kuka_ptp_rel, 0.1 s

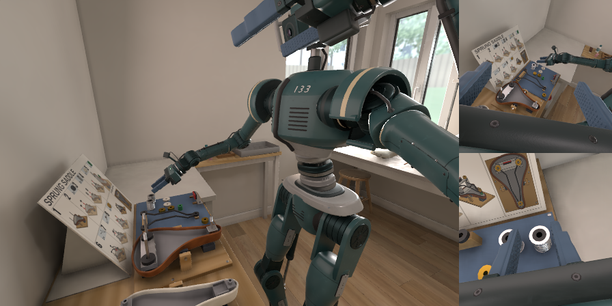R joints -3 50 -14 102 16 -33 -141, 521 -389 74, 84 -2 -54, -3 -100 0, 40. L joints 47 59 14 118 -58 87 -10, 348 245 549, 37 -87 -32, -92 -38 -2, 110. Torso joints 483. Base. Camera 538 553 480, -36 -89 -28, -92 38 -2

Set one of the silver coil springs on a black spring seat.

R: PTP_REL {A1 0.28, A2 -0.27, A3 -0.29, A4 -0.58, A5 -0.13, A6 0.33, A7 -0.12}
